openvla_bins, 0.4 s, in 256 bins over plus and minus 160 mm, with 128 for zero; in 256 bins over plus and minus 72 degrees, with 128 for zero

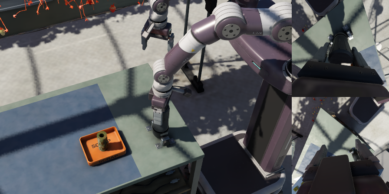R 45 -193 1566, 0 66 75, 94 25 -22, 94. L 59 62 1467, 1 66 75, -33 71 -62, 70. Base. Camera 1278, 0 -66 -75

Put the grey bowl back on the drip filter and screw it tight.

128 128 128 128 128 128 254 128 128 128 128 76 69 190 128 128 128
